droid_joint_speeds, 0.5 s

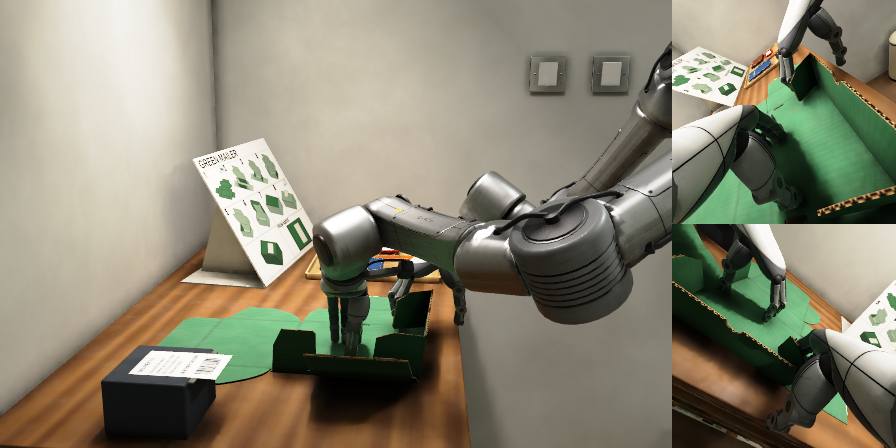R joints 25 28 -55 119 5 -93 69, 529 -96 25, -4 0 -100, 100 -4 -4, 80, tips 11 3 134, 25 99 135, 6 99 135, -11 100 131. L joints 51 32 -58 86 78 -56 -32, 651 35 18, 1 -1 -100, -13 99 -1, 80, tips 11 -2 134, 25 -99 135, 7 -98 135, -11 -100 132. Torso joints 779. Base. Camera 538 1118 463, 12 -97 -22, -99 -13 -1

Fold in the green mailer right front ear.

[0.00, -0.12, -0.04, 0.05, 0.02, -0.18, 0.03, 0.22, 0.000, 0.000, 0.000, -0.001, 0.000, 0.001, 0.000, 0.000, 0.000, 0.000, 0.000, 0.000, 0.00, 0.00, 0.00, 0.00, 0.00, 0.00, 0.00, 0.22, 0.000, -0.002, 0.001, 0.000, 0.000, 0.000, 0.000, -0.003, 0.000, 0.000, 0.000, 0.000, 0.000, 0.000, 0.000, 0.000]
